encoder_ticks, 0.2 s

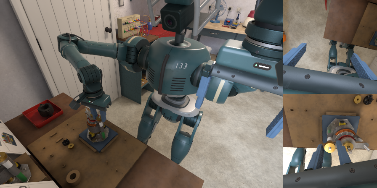R joints 107 47 -100 120 -78 87 -122, 377 -162 175, 0 0 -100, 25 -97 0, 32. L joints 156 43 -123 89 -45 109 -140, 380 258 448, 0 0 -100, 0 -100 0, 110. Torso joints 377. Base. Camera 635 229 640, -65 -45 -61, -58 82 1
3269,2580,913,3417,1158,3035,655,32,3826,2533,653,3061,1534,3283,454,110,377,0,0,2048

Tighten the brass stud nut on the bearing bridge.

3254,2581,928,3418,1150,3043,346,13,3826,2535,652,3064,1533,3280,455,110,379,0,0,2048
